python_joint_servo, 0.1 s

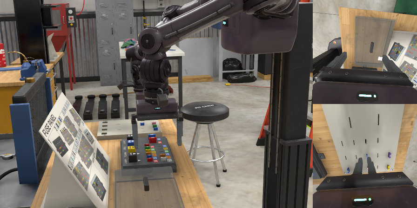R joints 61 63 -94 96 -61 -16 126, 406 -329 41, 0 0 -100, -12 -99 0, 14. L joints 102 55 -124 97 -65 4 35, 475 314 164, 0 0 -100, 99 -12 0, 110. Torso joints 938. Base. Camera 697 1354 565, -20 -94 -26, -98 22 -3
right.servo_j([1.058, 1.101, -1.636, 1.675, -1.062, -0.279, 2.198])
right.gripper.move(0.014)
left.servo_j([1.783, 0.955, -2.168, 1.700, -1.136, 0.065, 0.607])
left.gripper.move(0.110)
torso.move(0.938)
base.move(0.000, 0.000, 0.000)

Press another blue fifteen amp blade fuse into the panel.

right.servo_j([1.047, 1.106, -1.638, 1.655, -1.043, -0.273, 2.172])
